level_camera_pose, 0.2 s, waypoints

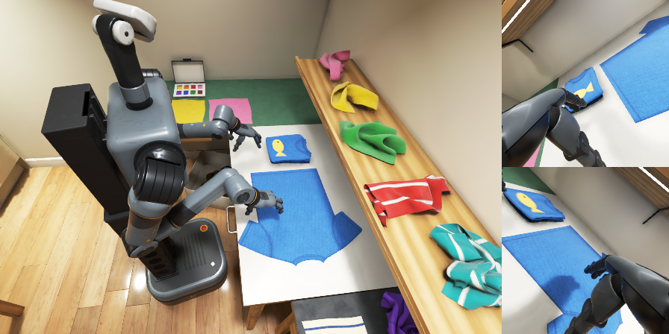R 86 818 472, 0 100 0, 94 0 33, 96, tips 17 -13 122, 29 106 123, 6 107 125, -18 107 121. L 23 818 801, 0 100 0, -94 0 -33, 96, tips 17 13 122, 29 -106 123, 6 -107 125, -18 -107 121. Base. Camera 1721, 4 77 64, 100 -5 0
R522704368500600500594500533096t500500500i500500500m500500500r500500500 L506705450500600500406500467096t500500500i500500500m500500500r500500500 B500500500

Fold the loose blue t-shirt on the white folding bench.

B504500454
